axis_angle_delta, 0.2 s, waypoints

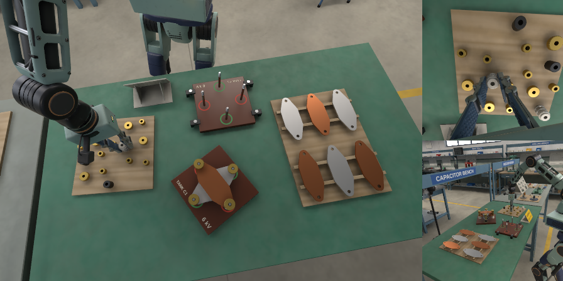R 577 8 40, 0 0 -100, 58 -82 0, 26. Base. Camera 687 334 602, -31 -10 -94, -22 97 -3

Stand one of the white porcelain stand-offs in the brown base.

position: -0.1 0.1 3.2; rotation: -0.06 1.00 0.03 0.1; gripper: 0.0
